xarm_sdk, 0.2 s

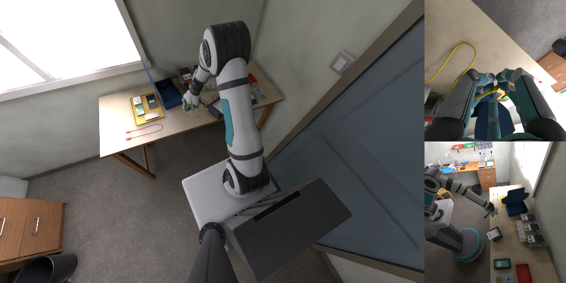R 623 26 972, 14 36 -92, 33 86 39, 14, tips 0 -13 145, 15 -5 144, 9 8 146, -15 12 147, -11 -3 144. Base. Camera 0 158 1692, 41 -21 -89, -44 -90 0
arm.set_servo_cartesian([622.7, 25.8, 972.3, 157.1, 0.3, 158.9])
arm.set_gripper_position(74)
arm.move_thumb(0.0, -13.3, 145.0)
arm.move_index(15.0, -4.7, 143.8)
arm.move_middle(8.7, 8.1, 146.2)
arm.move_ring(-15.5, 11.9, 147.3)
arm.move_little(-10.6, -3.0, 144.4)
base.move(0.0, 0.0, 0.0)

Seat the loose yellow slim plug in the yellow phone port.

arm.set_servo_cartesian([605.9, 45.8, 964.2, 159.2, 0.4, 166.4])
arm.set_gripper_position(0)
arm.move_thumb(0.0, -12.3, 144.0)
arm.move_index(13.0, -2.6, 142.8)
arm.move_middle(0.7, 7.1, 142.2)
arm.move_ring(-5.5, 6.9, 142.3)
arm.move_little(-8.6, -3.0, 142.4)
base.move(0.2, 0.0, 0.0)
